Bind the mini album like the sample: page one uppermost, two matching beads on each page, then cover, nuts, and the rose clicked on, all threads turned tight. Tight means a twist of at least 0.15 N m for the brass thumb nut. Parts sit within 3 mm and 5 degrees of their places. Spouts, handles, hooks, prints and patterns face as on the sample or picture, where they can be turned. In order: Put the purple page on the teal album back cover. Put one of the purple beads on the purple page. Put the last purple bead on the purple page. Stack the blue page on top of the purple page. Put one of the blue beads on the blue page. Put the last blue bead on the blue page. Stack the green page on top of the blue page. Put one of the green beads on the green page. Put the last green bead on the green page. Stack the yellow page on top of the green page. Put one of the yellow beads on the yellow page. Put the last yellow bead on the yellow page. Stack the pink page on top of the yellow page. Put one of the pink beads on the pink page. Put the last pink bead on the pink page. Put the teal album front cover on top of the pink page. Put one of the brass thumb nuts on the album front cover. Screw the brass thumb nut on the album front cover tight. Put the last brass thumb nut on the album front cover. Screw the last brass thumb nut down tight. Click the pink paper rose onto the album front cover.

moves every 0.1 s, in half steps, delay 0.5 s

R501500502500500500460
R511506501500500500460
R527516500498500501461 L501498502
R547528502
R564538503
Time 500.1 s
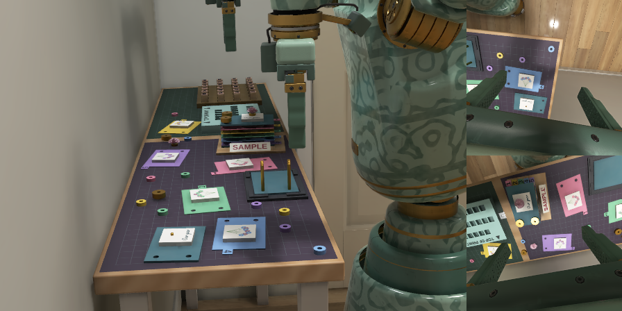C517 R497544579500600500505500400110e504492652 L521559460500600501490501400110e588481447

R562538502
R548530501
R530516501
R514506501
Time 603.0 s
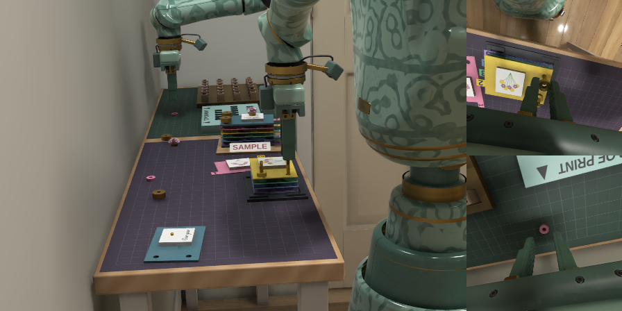C517 R456589668499600499505499400029e528523675 L521584513499600500502500400016e530498447

L500528500
L502530499
L502522499
hold
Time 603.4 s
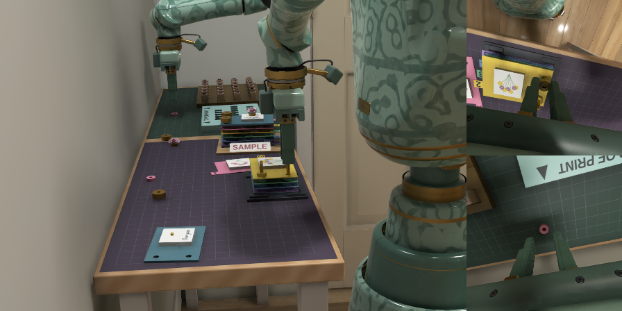C517 R456589668499600499505499400029e528523675 L521585513499600500502500400016e530499448

L501502502
hold
hold
L500500500500500500510
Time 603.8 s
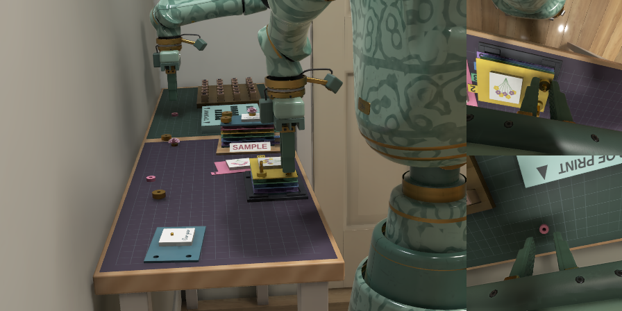C517 R456590668499600499505499400029e528523675 L521590513499600500502500400016e529503448

L500500500500500500509
hold
hold
L502494499
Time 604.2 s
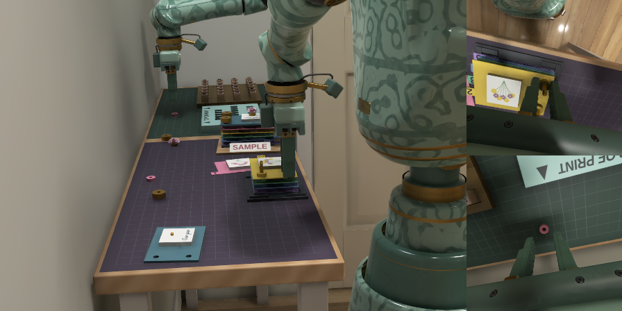C517 R456589668499600499505499400029e528523675 L521591513499600500502500400016e529504448

L500476500
L498458504500502500500
L491450521500518500500
L482456540500538500540
R500500500 L469470562500558500500
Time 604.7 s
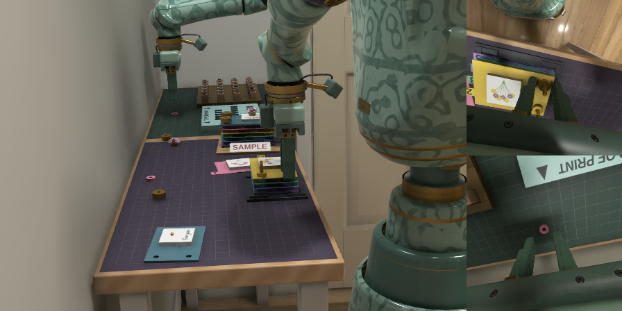C517 R456589668499600499505499400029e528523675 L521591513499600500502500400025e529503448

L461486577500574500500
L458494586500582500500
L458498586500582500500
L459502584500582500500
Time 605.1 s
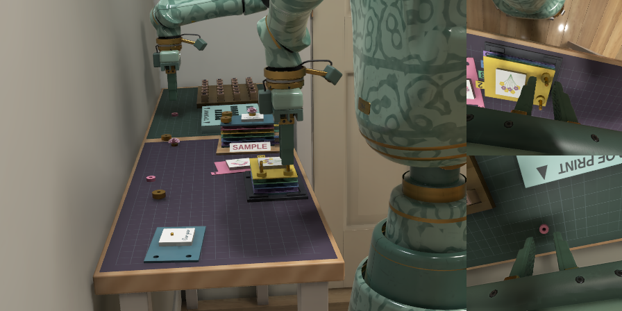C517 R456589668499600499505499400029e528523675 L519582516499600500493500400025e527497451

L457508585501584502500
L459518584501582502500
L463530577501576502500
L474538552500556500500
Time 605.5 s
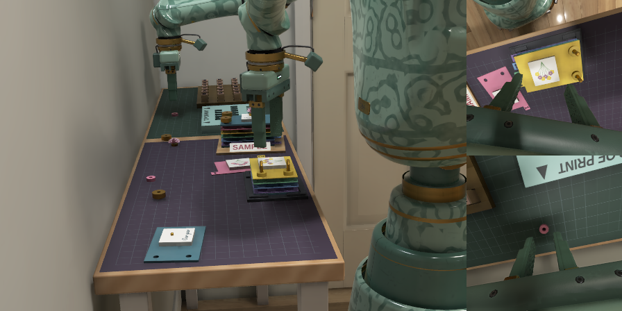C517 R455590668499600499505499400029e528523675 L511579532499600499443499418065e519499467

L487540527501534502500
L495526510501514502500
hold
hold
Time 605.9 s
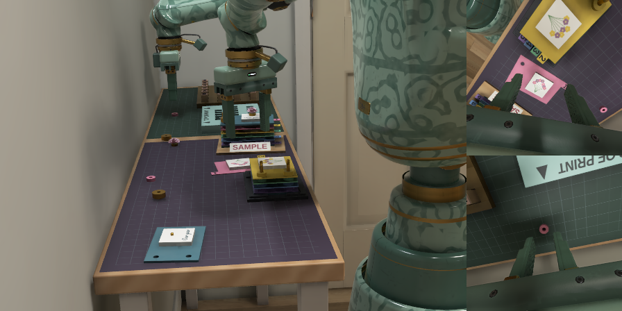C517 R456590668499600499505499400029e528523675 L503582550500600499407500464065e515507483

hold
L500514497
L499528498
L500538500
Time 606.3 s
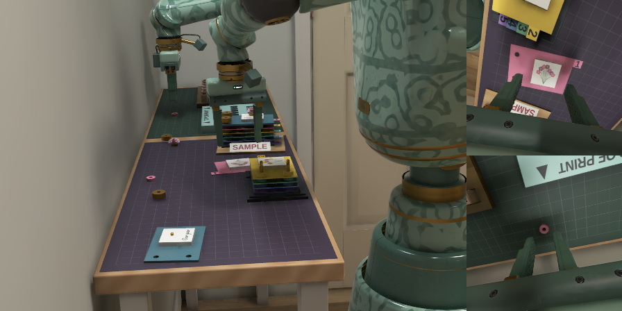C517 R456590668499600499505499400029e528523675 L500588556500600499401500485065e515513488

L501542502
L503536500
L502526499
L500512500
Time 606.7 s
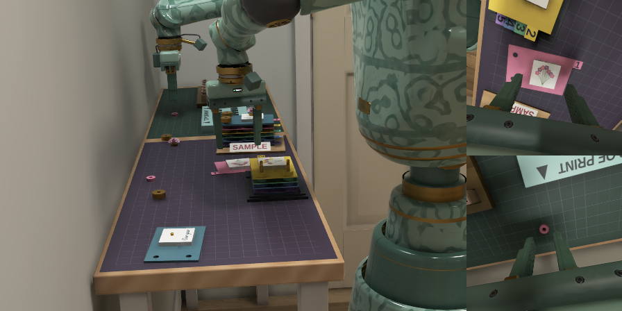C517 R456590668499600499505499400029e528523675 L500591555500600499401500485065e515515488

hold
hold
L502500499501500502479
hold
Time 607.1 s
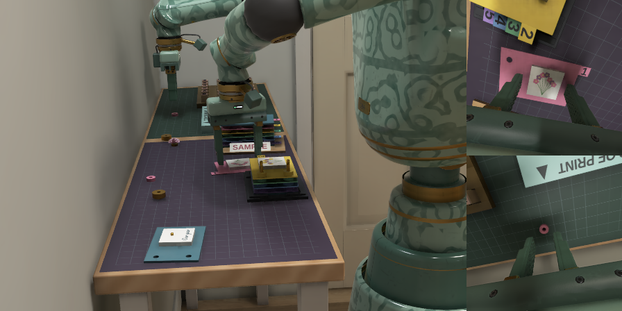C517 R456590668499600499505499400029e528523675 L500599556500600499401500485065e516520489

hold
hold
hold
L500498500500500500495
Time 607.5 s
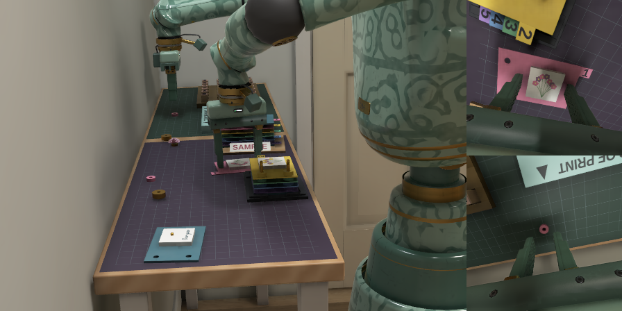C517 R456590668499600499505499400029e528523675 L499599556499600500401499485051e516520489

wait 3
L501478502
L501456502
L500440500
L502436499499504498500
L505438493500522500500
L510446484500542500500
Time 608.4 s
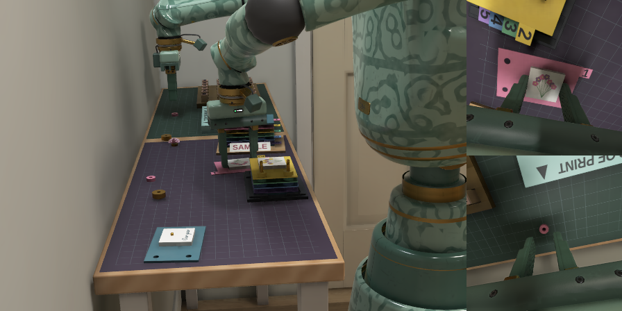C517 R456590668499600499505499400029e528523675 L500599556499600500401499485048e516519488

L516462476500560500500
L521478469499572498500
L522490465500578500500
L524494463500580500500
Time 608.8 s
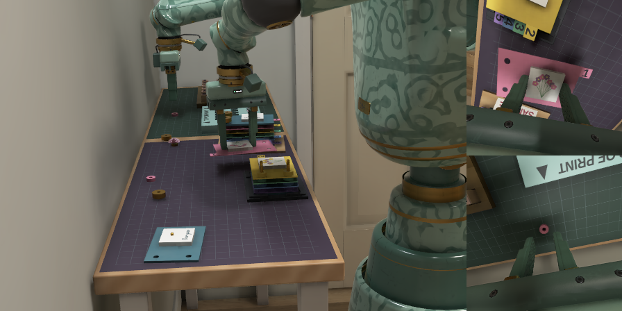C517 R456590668499600499505499400029e528523675 L500586556499600500401499487048e515511486

L524498463500580500500
L525498465499578498500
L525500465499578498500
L524500463498578501500
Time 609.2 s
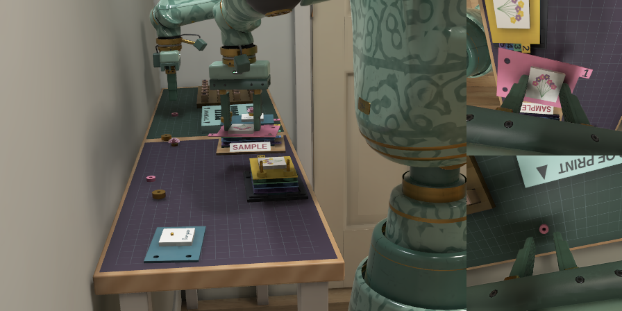C517 R456590668499600499505499400029e528523675 L503580550499600500405499532048e516510479

L522500465500576500500e517522464
L521500469500570500500
L517502474499554498500
L512500484500536500500
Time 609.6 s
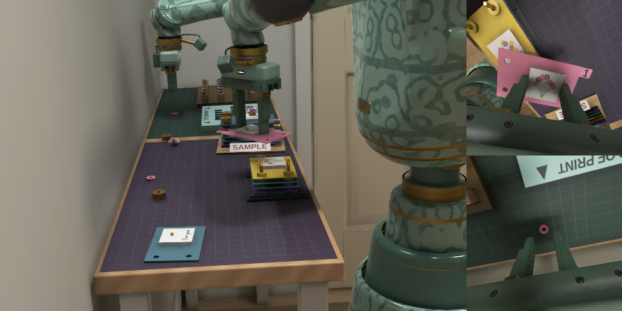C517 R456590668499600499505499400029e528523675 L508579542499600499439500579048e518512470

L506498492500520500500
hold
hold
hold
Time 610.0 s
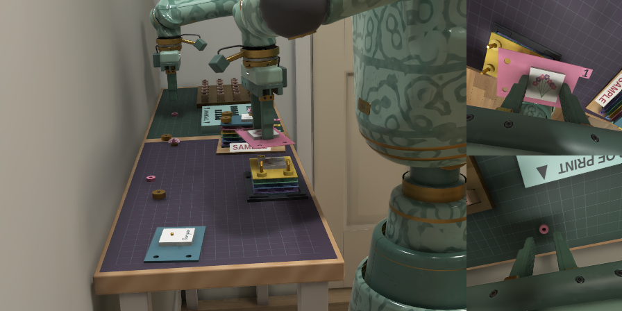C517 R456590668499600499505499400029e528523675 L512579535499600499487501599048e522516463

L505502488
L507506475
L508512467500498500500
L508514469
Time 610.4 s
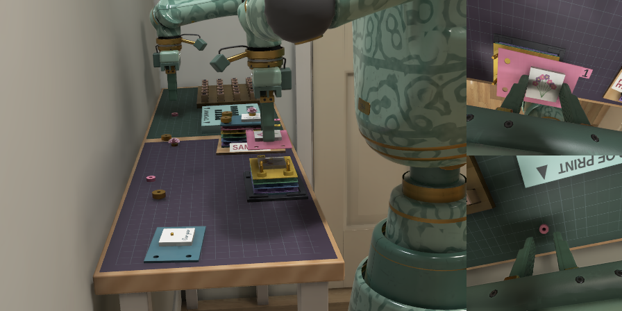C517 R456590668499600499505499400029e528523675 L513579534499600499500501600048e522516462

L506514482
L502512493
L502512499
L500512500
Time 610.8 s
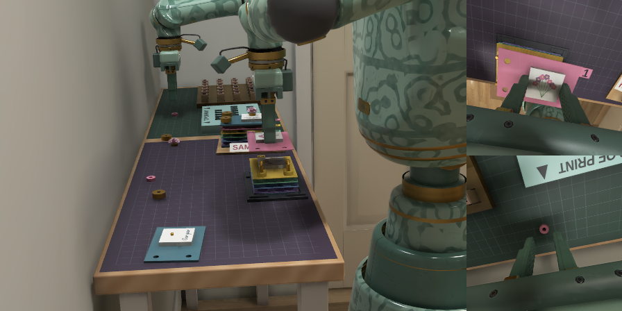C517 R456590668499600499505499400029e528523675 L514580531499600499500501600048e525517458

hold
hold
hold
L503510500
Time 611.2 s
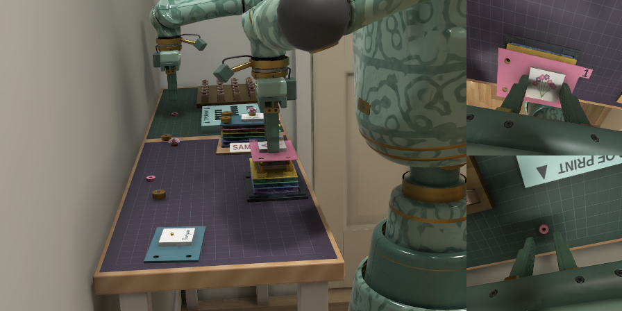C517 R456590668499600499505499400029e528523675 L515583527499600499499501600048e526519456

L502518499
L502520499
L500516500
hold
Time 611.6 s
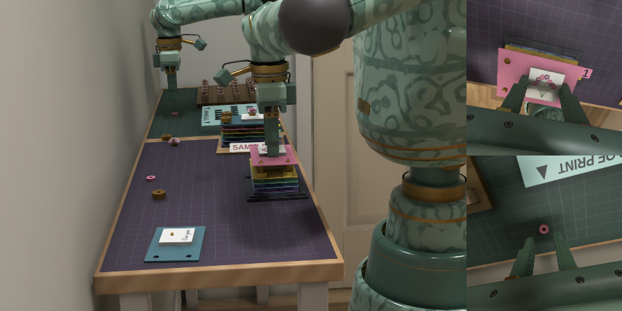C517 R456590668499600499505499400029e528523675 L515584527499600499499501600048e526520456

hold
hold
L500502500500500500511
hold
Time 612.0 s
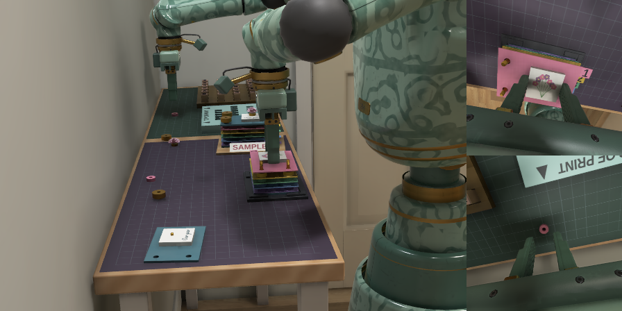C517 R456590668499600499505499400029e528523675 L515588527499600499499501600048e527523457

hold
hold
L503488500
L501468502
L490458504500486500500
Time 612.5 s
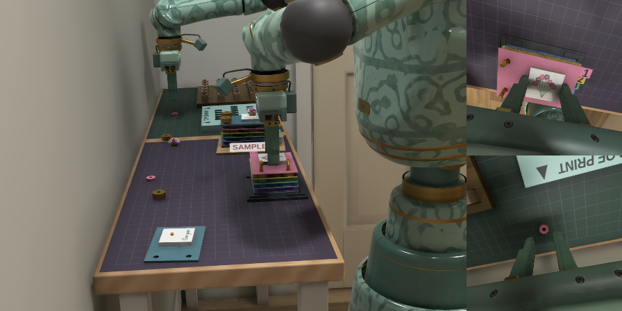C517 R456590668499600499505499400029e528523675 L514588527499600499499501600058e527523457

L474464507502460499500
L460476508502438499470
L448486511502426499500
L445492510503420497500
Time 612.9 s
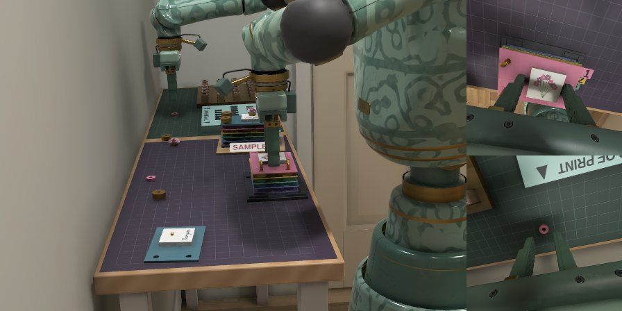C517 R456590668499600499505499400029e528523675 L515587527499600499499501600059e526521456

L445494513503418497500
L445496513503420497500
L445496513502418499500
L445498510503418500500
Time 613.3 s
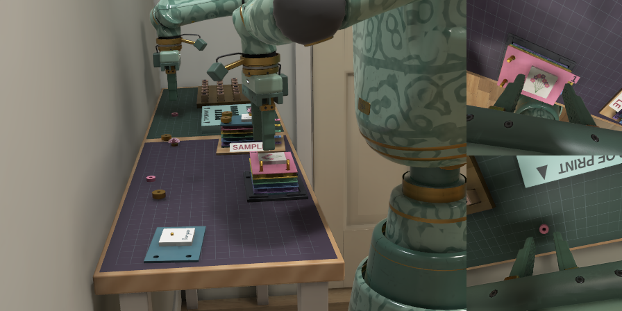C517 R456590668499600499505499400029e528523675 L508580529500600500467500594035e524515459

L445498510503420500500
L444498512504420499500
L445498513506418500500
L447500512504418502500
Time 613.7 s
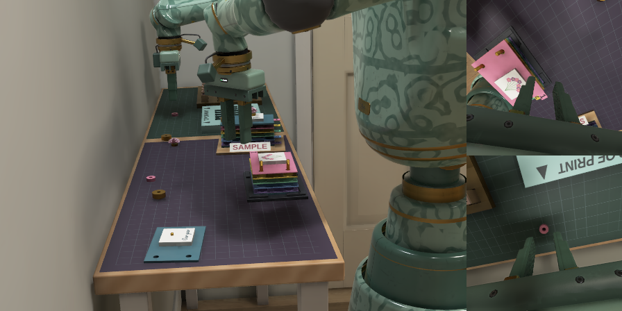C517 R456590668499600499505499400029e528523675 L497579532501600503419500559029e521512463

L445500510503418503500
L445502513503420503500
L445504513504420502500
L445506510504418502500
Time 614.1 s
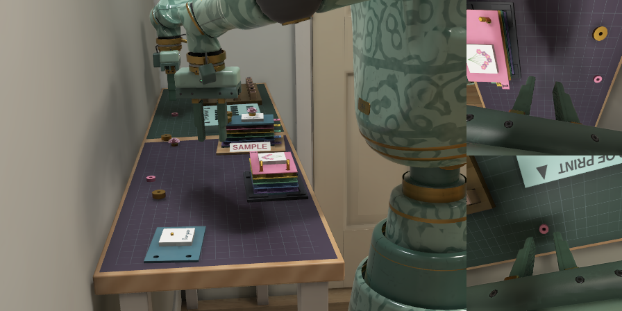C517 R456590668499600499505499400029e528523675 L485579534500600506400500504029e519510468

L445508510503418503500
L447512512501420504500
L450520512501422504500
L460528508501434504500
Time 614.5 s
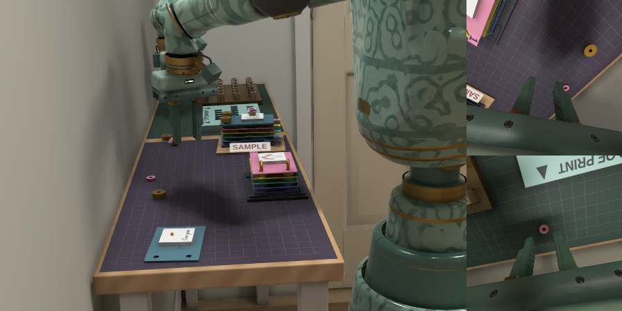C517 R456590668499600499505499400029e528523675 L473580537494600507415499447029e516509475

L476532505501452504500
L487526503501474502500
L496512501500490500500
L500504500
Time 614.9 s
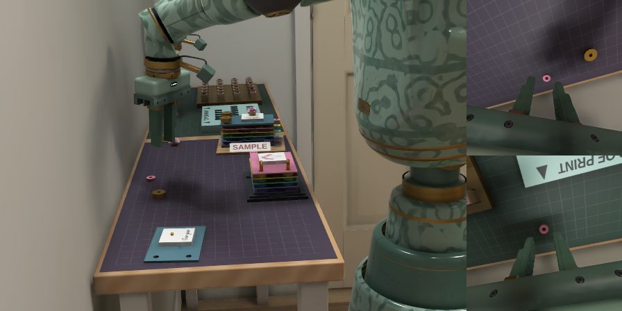C517 R456590668499600499505499400029e528523675 L462582540489599504460500409029e515510486

L502500499
hold
hold
L503512500
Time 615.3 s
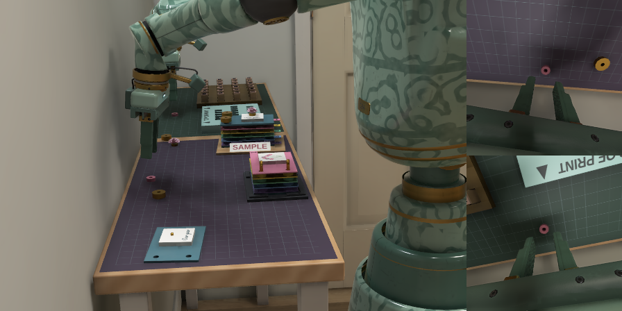C517 R456590668499600499505499400029e528523675 L456588541487599502489500401029e515513492

L503528500
L503540500
L502544499
L502538499
L503528500
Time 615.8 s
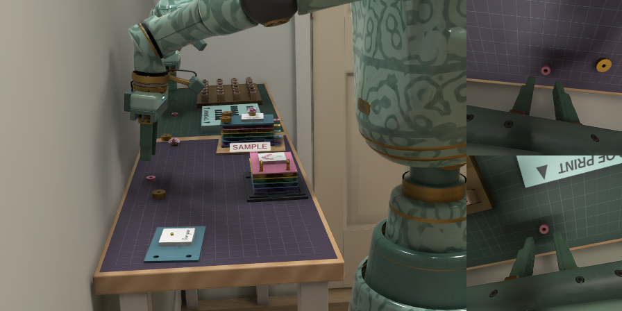C517 R456590668499600499505499400029e528523675 L456588541487599502489500401029e515514492

L502512499
hold
hold
L500498500500500500484
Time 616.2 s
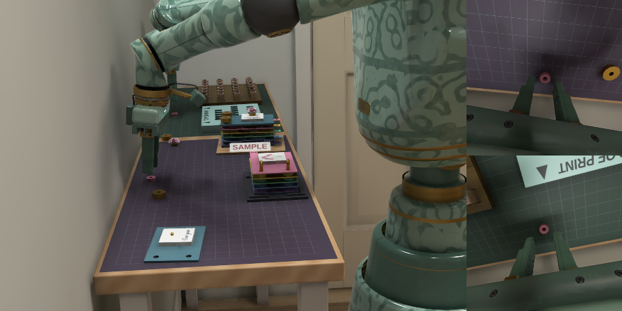C517 R456590668499600499505499400029e528523675 L457597541487599502489500401029e516520495

hold
hold
hold
L500500500500500500495
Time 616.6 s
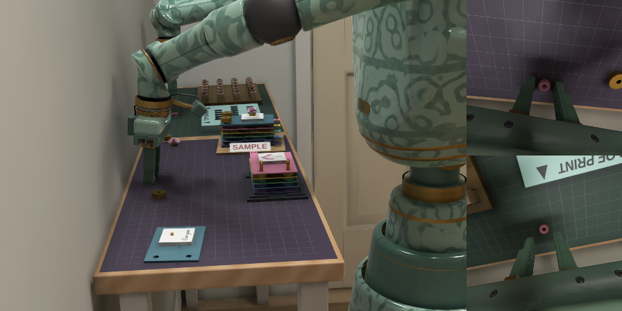C517 R456590668499600499505499400029e528523675 L457599541487599502489500401029e516521495

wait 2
L503476500
L507450496
L524426487e491440447
L546420476
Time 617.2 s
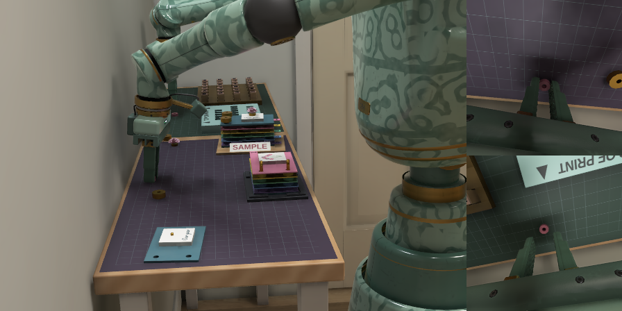C517 R456590668499600499505499400029e528523675 L456599541487599502489500401016e516521495

L569432464
L585452455
L596472451
L600486448
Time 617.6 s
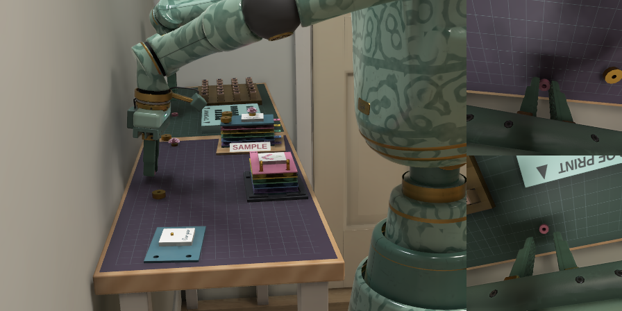C517 R455590668499600499505499400029e528523675 L458592540487599502489500401016e515514489

L602494446
L600498448
L600500448
L596502451
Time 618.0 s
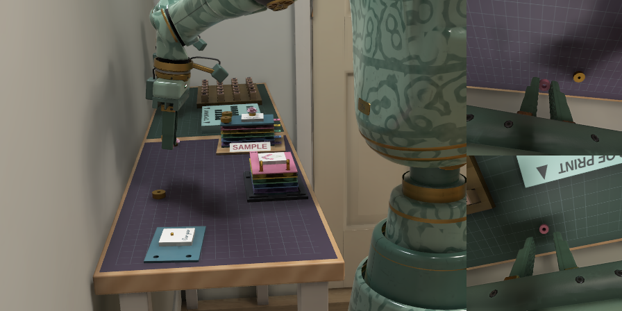C517 R456590668499600499505499400029e528523675 L472580532486599501489500401016e518502470

L578502462
L554500471
L529500485
hold
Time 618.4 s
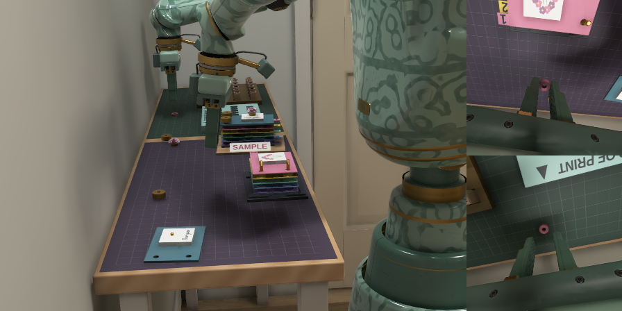C517 R456590668499600499505499400029e528523675 L493579521486599502489500401016e525498454

hold
L500500500
hold
hold
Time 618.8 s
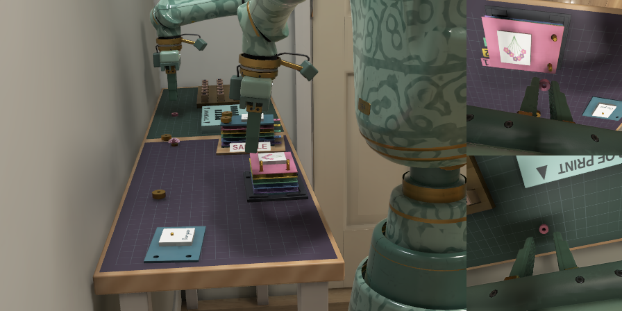C517 R456590668499600499505499400029e528523675 L507579513487599502489500401016e530497447

L506508498
L513518497
L510520496
L504516499
L500512500
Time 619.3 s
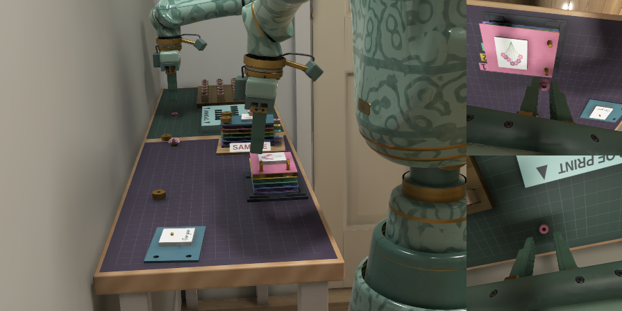C517 R456590668499600499505499400029e528523675 L507579513487599501489500401016e530498447

L501510502
L503506500
hold
hold
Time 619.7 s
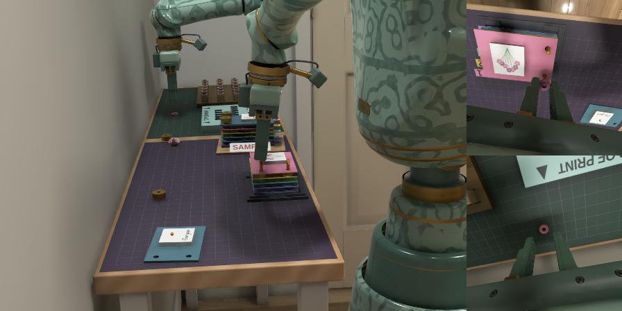C517 R456589668499600499505499400029e528523675 L509583513487599501489500401016e530500447

L500498500
R500502500 L500500500
R500512500 L500508500
R502526499 L500516500
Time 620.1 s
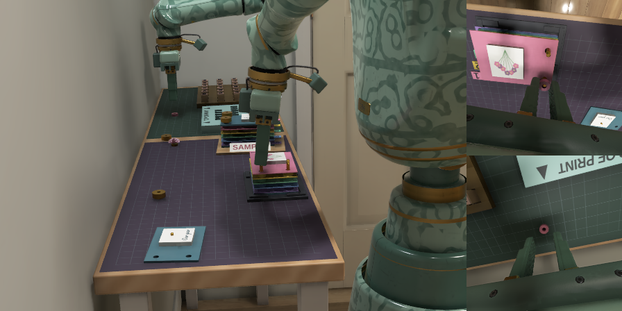C517 R456590668499600499505499400029e528523675 L509585513487599501489500401016e530501447

R503538500 L500518500
R501542502 L502514499
R500536500 L502508499
R500526500
R502514499
hold
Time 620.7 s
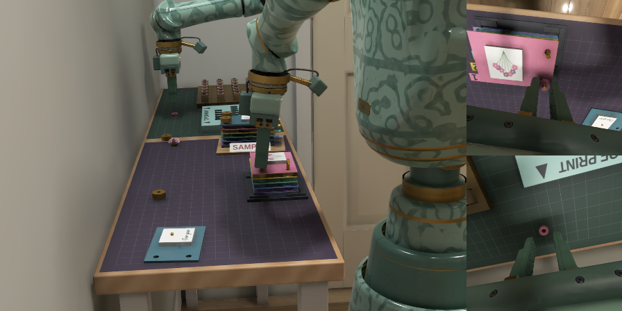C517 R456593668499600499505499400029e527526674 L509587513487599501489500401016e530503447

hold
R501498502500500500484
hold
hold
